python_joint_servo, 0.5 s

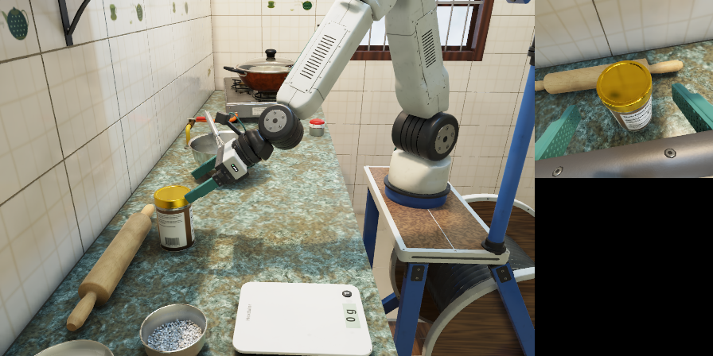R joints -35 17 123 64 -28 137, 805 261 149, 83 8 -55, 10 -100 0, 110. Camera 611 1060 516, 4 -91 -40, -100 -5 0
arm.servo_j([-0.618, 0.301, 2.152, 1.112, -0.480, 2.386])
arm.gripper.move(0.110)

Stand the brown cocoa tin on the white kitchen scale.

arm.servo_j([-0.585, 0.481, 2.112, 0.857, -0.543, 2.647])
